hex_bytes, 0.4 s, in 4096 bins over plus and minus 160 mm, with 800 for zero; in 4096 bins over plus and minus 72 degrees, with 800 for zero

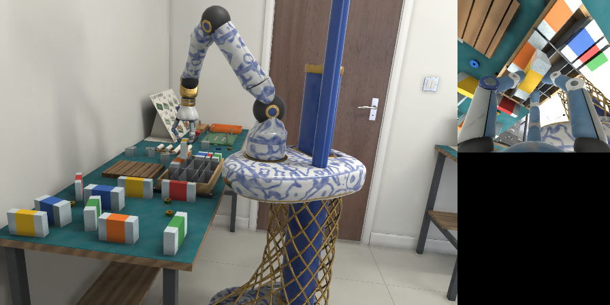R -161 378 1436, -4 100 0, 100 4 4, 30, tips 0 -25 147, 17 13 146, -18 13 145. Base. Camera 1342, 1 28 96, 100 -5 0

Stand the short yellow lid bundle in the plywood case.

BE390C81B7FF8098E8E5C800800800800800800800800800800800800
